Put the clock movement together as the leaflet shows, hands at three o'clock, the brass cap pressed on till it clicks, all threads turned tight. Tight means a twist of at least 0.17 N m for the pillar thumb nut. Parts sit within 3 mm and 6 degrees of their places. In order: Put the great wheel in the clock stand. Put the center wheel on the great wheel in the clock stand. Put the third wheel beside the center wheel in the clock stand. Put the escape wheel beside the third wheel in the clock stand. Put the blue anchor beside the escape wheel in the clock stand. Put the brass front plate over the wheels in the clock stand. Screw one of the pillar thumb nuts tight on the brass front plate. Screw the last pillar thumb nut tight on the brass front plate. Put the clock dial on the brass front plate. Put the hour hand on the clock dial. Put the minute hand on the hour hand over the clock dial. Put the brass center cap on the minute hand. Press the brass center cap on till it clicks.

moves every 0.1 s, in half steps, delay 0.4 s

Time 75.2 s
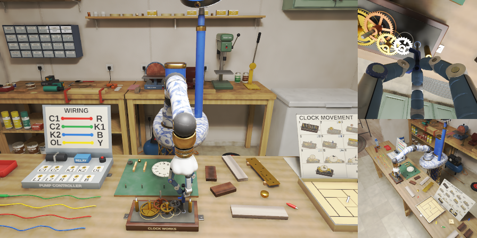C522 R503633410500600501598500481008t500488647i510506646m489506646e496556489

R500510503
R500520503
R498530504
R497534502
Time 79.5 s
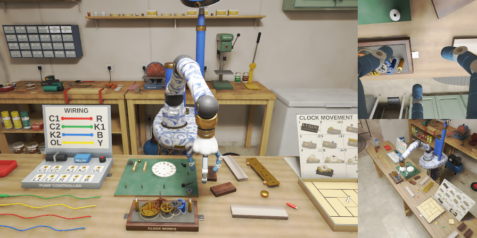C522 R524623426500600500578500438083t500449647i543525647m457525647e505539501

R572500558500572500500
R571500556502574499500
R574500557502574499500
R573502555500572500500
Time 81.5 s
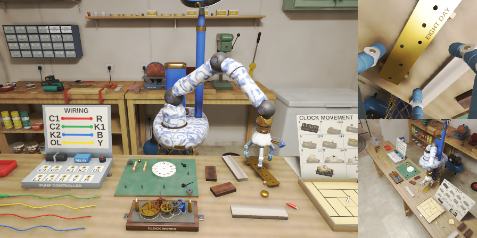C522 R592646478500600500403500476099t500442647i550529647m450529647e550540533

R506512495
R511528491500502500500
R511542491
R508544494502502499500
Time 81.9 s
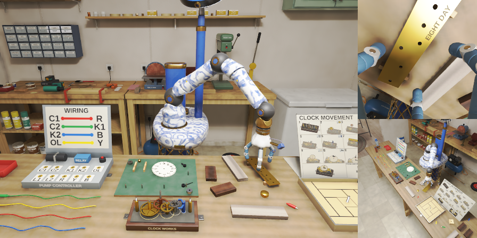C522 R592647478500600500403500478099t500442647i550529647m450529647e550541533

R505536496
R502524499
R500512500
hold
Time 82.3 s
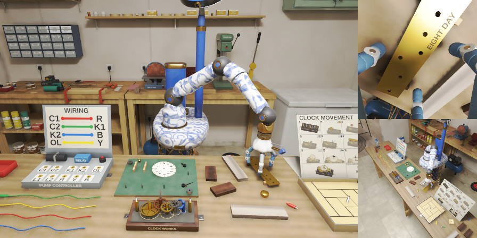C522 R594654477500600500402500479099t500442647i550529647m450529647e552545531

hold
hold
Rt500508500i496497500m505497500
Rt500513500i491494500m509494500
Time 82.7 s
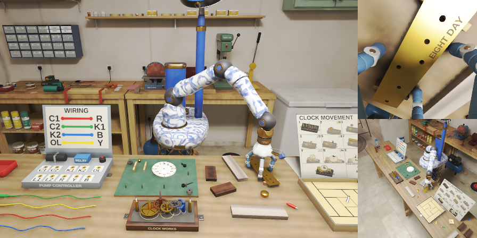C522 R594658477500600501402500479099t500442647i550529647m450529647e554548529

Rt500513500i490494500m510494500
Rt500509500i490494500m510494500
Rt500501500m506497500
Rt500503499i495497499m505497499
Rt500508499i491495498m509495498
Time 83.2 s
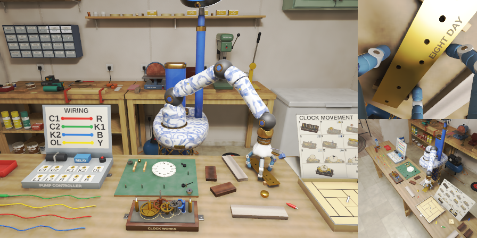C522 R594658477500600501402500479085t500451647i545526647m456525647e554548529

R501498502t500514497i485491496m514492496
Rt500513498i487491497m512492497
Rt500515497i490490497m510491497
Ri494490498m507491498
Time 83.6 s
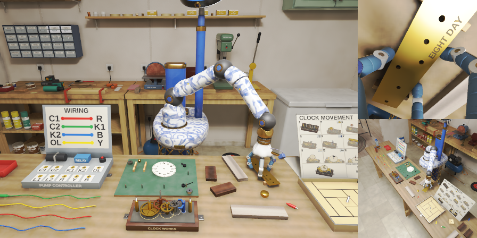C522 R594658476500600501402500479071t500456646i537522647m463521646e554548529

Rt500514497m506490498
Ri495490498m505490498
hold
Ri495489498m504489498
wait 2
R498498501i496489498
hold
Ri497489498m503489498
R500498500
hold
R500496500i498489499m502489499
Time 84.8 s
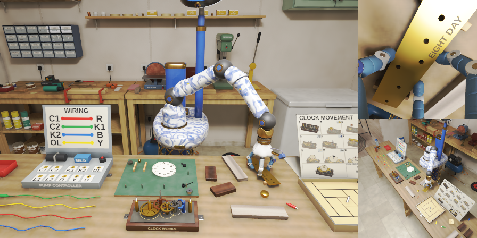C522 R594658477500600501402500479061t500457646i530520646m470520645e554548529

R500488500
R500480500
R500470500
R498462501
R498472501
R498488501
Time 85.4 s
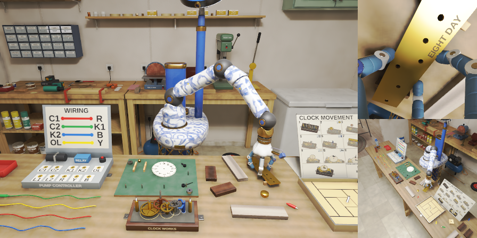C522 R594657477500600501402500479061t500456647i531519646m469519646e554548529

hold
hold
R499480498
R496460498500496500500
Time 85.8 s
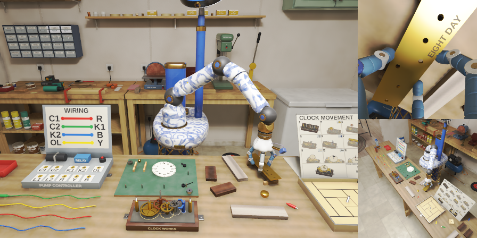C522 R594652477500600500402500479061t500456647i531519646m469519646e552545531

R485436494500490500500
R473422488500486500500
R457420477500482500500
R441428470500478500500
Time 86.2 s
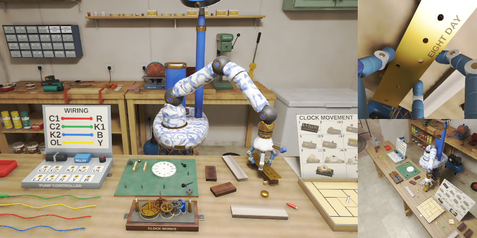C522 R594648476500600500402500478061t500456647i531519646m469519646e551543531

R430442465500476500500
R425454462500476500500
R424466460501474502500
R421472460501472502500
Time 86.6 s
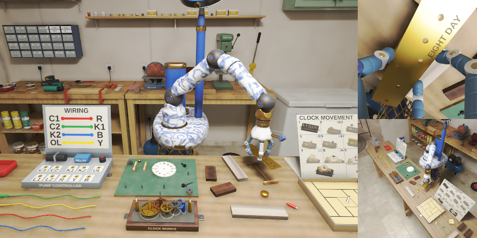C522 R587635473500600500405500468061t500456647i531519646m469519646e545536532

R421478460500470500500
R419482461498470501500
R421486460498470501500
R422488462501470502500
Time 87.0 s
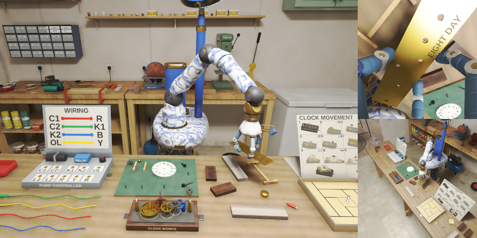C522 R572626465500600501413500451061t500456647i531519646m469519646e536530530

R421492460501470502500
R421494460500470500500
R422496462498468501500e474500480
R422496462498468501500e476502478
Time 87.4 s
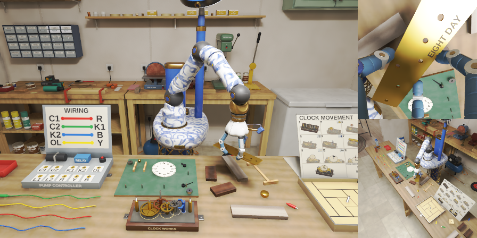C522 R555623457500600500426500433061t500456647i531519646m469519646e527527526

R422498462500470500500
R420498458500470500500
R420498458498470501500
R421498460500470503500
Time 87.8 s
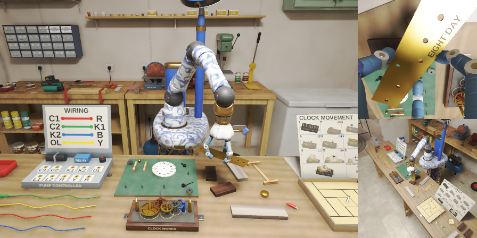C522 R537622448500600500446500416061t500456647i531519646m469519646e519527521

R419500461501472502500
R415502459500472500500
R415504459500474500500
R415504459498476501500
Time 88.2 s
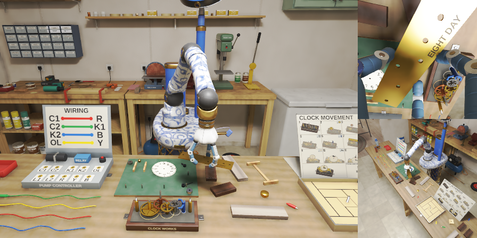C522 R520622440500600500465500406061t500456647i531519646m469519646e512529515

R414508458498478501500
R417512458498478501500
R425522462500482500500
R438528469500486500500
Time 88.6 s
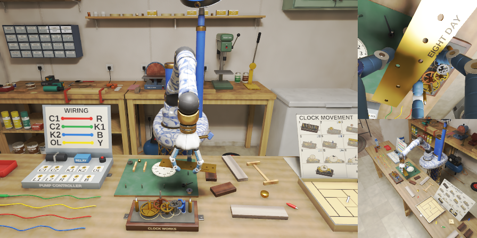C522 R505623432500600500482500402061t500456647i531519646m469519646e506531509

R464530483
R488526494
R501514502
hold
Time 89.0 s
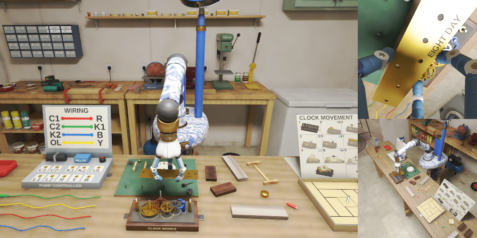C522 R488627424500600500496500400061t500456647i531519646m469519646e498538502

hold
hold
R499498488
R499500476
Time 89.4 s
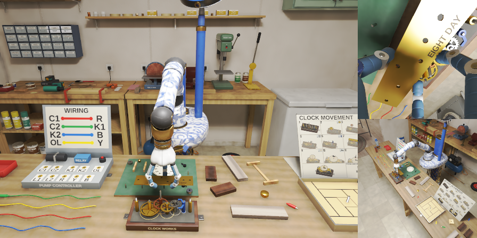C522 R485632422500600500498500400061t500456647i531519646m469519646e495541498

R500502464
R501500462
R499498460500498500500
R499500460
R499502463500500500500
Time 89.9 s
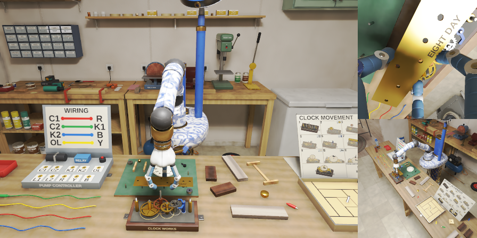C522 R485632420500600499498499400061t500456647i531519646m469519646e495544497

R499502473
R499500486
hold
hold
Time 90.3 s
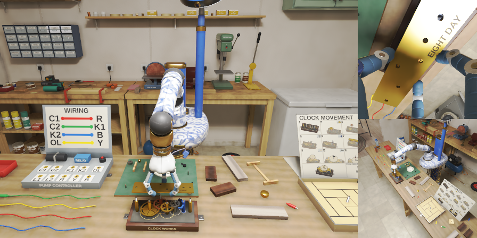C522 R485633410500600500499500400061t500456647i531519646m469519646e494556489

R501498502
R501498502498500501500
R501500502
R501502502
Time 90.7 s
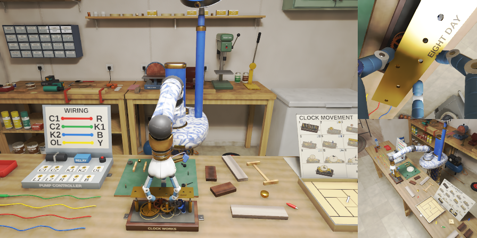C522 R485634408500600500498500400061t500456647i531519646m469519646e493559488

R500504500
R498504501
R498504501
R498504501
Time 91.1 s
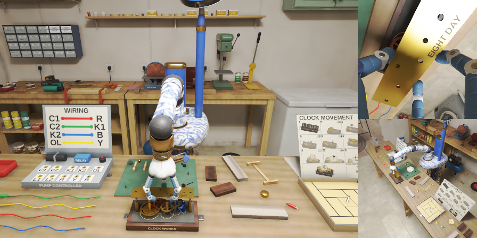C522 R485634408499600499498499400061t500456647i531519646m469519646e494558488

hold
R501498502
hold
hold
